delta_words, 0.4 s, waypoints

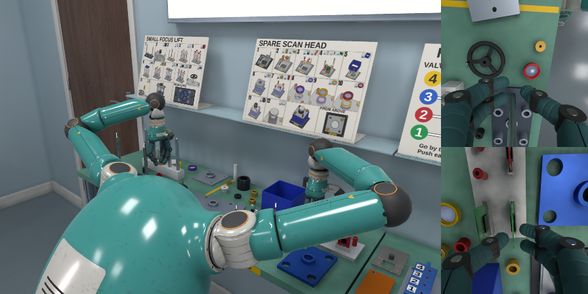R 301 572 914, 1 100 1, -65 1 -76, 13, tips 0 -16 146, 12 14 146, -12 14 147. L -239 495 1207, 0 100 -1, -65 0 -76, 14, tips 0 16 146, 12 -15 147, -12 -15 147. Base. Camera 651, 0 34 94, 100 0 0

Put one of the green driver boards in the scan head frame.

R down 3 away 1 tipaway 0 close 10t500505500i500495500m500494500 L right 0 close 1t500500500i500500500m500500500 B500500500
